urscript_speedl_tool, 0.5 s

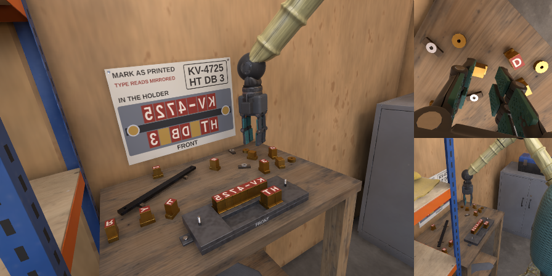R 136 239 659, 0 100 -1, 76 -1 -64, 33. Base. Camera 316, -4 32 95, 99 11 0

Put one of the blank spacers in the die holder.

speedl(in_tool([0.016, -0.012, 0.011, 0.00, 0.00, -0.03]), a=5)
rq_move(179)
set_base([0.000, 0.000, 0.000])
